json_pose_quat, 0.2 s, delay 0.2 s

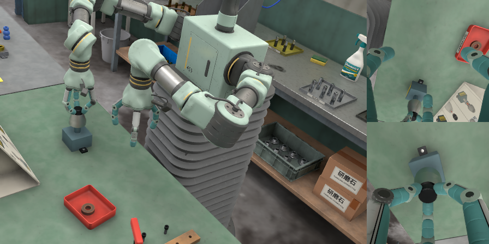R 512 -72 145, 0 0 -100, 75 -67 0, 21, tips 0 -19 146, 16 9 146, -16 10 146. L 438 165 206, 0 0 -100, 50 87 0, 110, tips 0 63 147, 54 -32 147, -54 -31 147. Base. Camera 942 969 874, -54 -64 -54, -82 55 18
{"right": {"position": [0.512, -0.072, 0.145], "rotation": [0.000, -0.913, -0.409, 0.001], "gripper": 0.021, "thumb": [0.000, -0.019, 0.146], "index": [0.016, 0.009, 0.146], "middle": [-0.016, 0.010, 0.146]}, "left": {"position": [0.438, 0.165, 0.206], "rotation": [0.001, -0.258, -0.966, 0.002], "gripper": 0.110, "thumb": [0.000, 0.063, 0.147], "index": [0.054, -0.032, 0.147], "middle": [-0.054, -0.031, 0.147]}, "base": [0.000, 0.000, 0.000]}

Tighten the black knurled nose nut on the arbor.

{"right": {"position": [0.513, -0.073, 0.145], "rotation": [0.000, -0.997, -0.077, 0.001], "gripper": 0.006, "thumb": [0.000, 0.008, 0.129], "index": [-0.016, -0.008, 0.121], "middle": [0.016, -0.009, 0.121]}, "left": {"position": [0.437, 0.165, 0.206], "middle": [-0.054, -0.032, 0.146]}}
